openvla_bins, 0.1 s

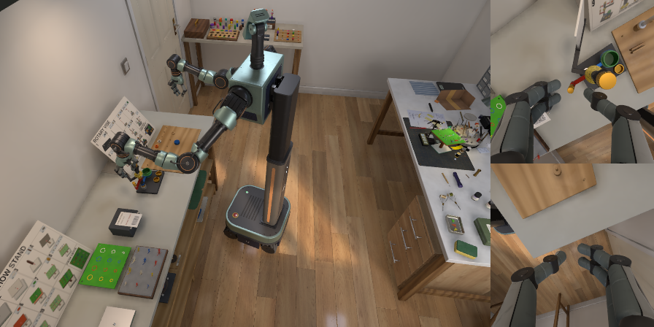R -435 -465 1972, 0 66 75, -88 -36 31, 17, tips 0 -18 146, 12 16 147, -12 16 147. L -596 39 1504, -16 58 80, 66 -54 52, 34, tips 0 26 146, 12 -25 147, -12 -25 147. Base. Camera 1384, 0 -66 -75

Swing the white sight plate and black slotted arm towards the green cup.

128 128 128 128 128 128 36 128 128 128 128 128 128 128 128 128 113 116 136 131 131 134 69 128 128 128 128 128 128 128 128 128 128 128 128
